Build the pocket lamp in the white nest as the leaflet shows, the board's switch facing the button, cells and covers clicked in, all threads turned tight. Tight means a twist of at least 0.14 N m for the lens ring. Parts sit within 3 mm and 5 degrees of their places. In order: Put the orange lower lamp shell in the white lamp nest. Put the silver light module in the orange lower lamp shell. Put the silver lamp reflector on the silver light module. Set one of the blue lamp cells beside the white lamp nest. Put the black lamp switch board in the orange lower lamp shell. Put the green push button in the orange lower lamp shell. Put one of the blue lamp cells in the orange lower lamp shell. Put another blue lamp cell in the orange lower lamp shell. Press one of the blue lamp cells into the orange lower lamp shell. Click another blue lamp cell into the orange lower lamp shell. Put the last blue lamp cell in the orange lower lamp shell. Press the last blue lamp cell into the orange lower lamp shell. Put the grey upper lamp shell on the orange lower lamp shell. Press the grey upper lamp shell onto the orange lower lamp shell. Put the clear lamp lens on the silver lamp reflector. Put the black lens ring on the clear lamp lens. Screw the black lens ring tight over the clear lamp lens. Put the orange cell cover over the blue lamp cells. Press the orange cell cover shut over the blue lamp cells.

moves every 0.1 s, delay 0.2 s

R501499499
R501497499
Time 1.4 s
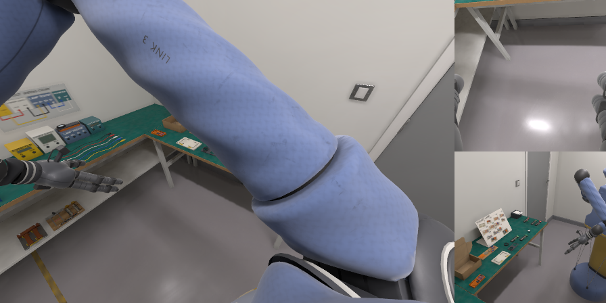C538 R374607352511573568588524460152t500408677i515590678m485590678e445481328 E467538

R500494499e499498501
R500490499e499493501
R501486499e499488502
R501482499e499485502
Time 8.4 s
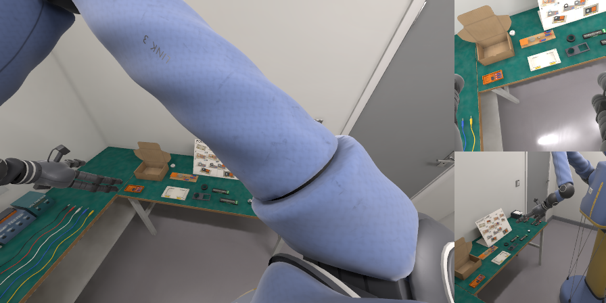C538 R374607352511573568588524460152t500408677i515590678m485590678e447481326 E467538

B552528459
B552529459
B552529460
B552529460
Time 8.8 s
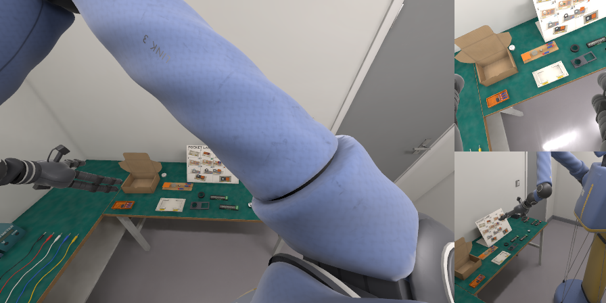C538 R375607352511573568588524460152t500408677i515590678m485590678e447481326 E467538

B550528460
B549528461
B548527462
B546526464
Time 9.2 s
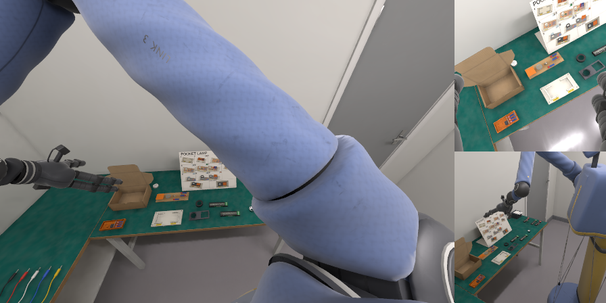C538 R375607352512573568588524460152t500408677i515590678m485590678e447481326 E467538

B545525465
B543524466
B541523468
B538522470
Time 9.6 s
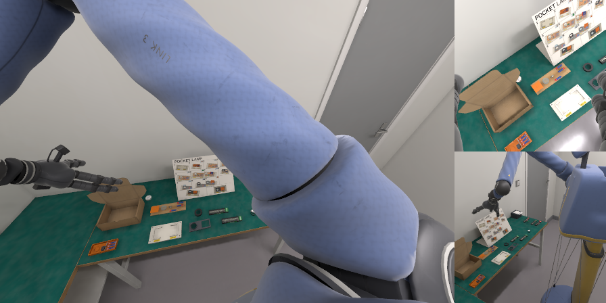C538 R375607352511573568588524460152t500408677i515590678m485590678e447481326 E467538

B536520472
B533519474
B530518476
B527516478
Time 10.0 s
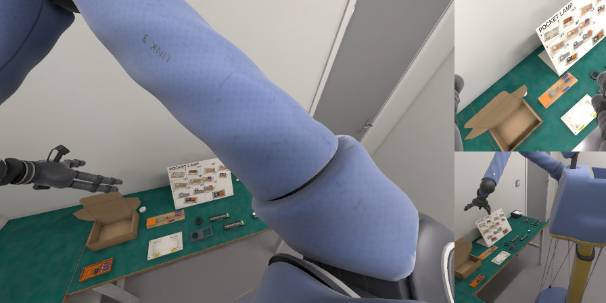C538 R375607352511573568588524460152t500408677i515590678m485590678e447481326 E467538

B524514481
B522512483
B518510486
B514509489
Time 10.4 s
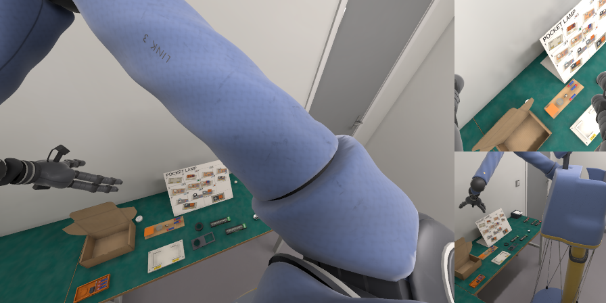C538 R375607352511573568588524460152t500408677i515590678m485590678e446481326 E467538

B511507491
B508504493
B505502496
hold
